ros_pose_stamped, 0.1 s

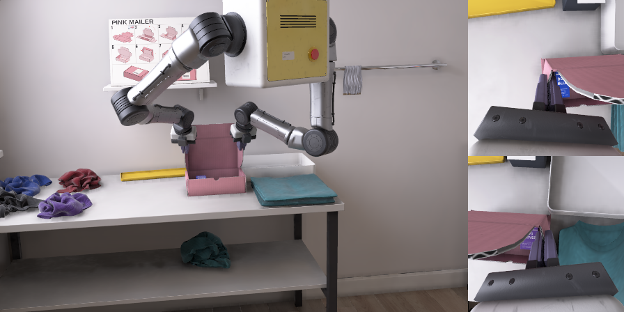R 409 -186 178, 51 -24 -83, -35 -94 6, 2. L 530 2 178, 43 -36 -83, -71 -70 -6, 2. Base. Camera -1221 1207 591, 75 -63 -21, -64 -76 -3
right_pose: {position: {x: 0.4085, y: -0.1864, z: 0.1780}, orientation: {x: 0.942, y: -0.161, z: 0.283, w: 0.079}}
right_gripper: {position: 0.0020}
left_pose: {position: {x: 0.5303, y: 0.0024, z: 0.1784}, orientation: {x: 0.880, y: -0.375, z: 0.279, w: 0.087}}
left_gripper: {position: 0.0020}
base: {forward: 0.0000, left: 0.0000, turn_left: 0.000}

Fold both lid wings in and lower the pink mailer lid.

right_pose: {position: {x: 0.4069, y: -0.1810, z: 0.1747}, orientation: {x: 0.927, y: -0.209, z: 0.299, w: 0.087}}
right_gripper: {position: 0.0035}
left_pose: {position: {x: 0.5247, y: 0.0018, z: 0.1751}, orientation: {x: 0.893, y: -0.327, z: 0.297, w: 0.089}}
left_gripper: {position: 0.0034}
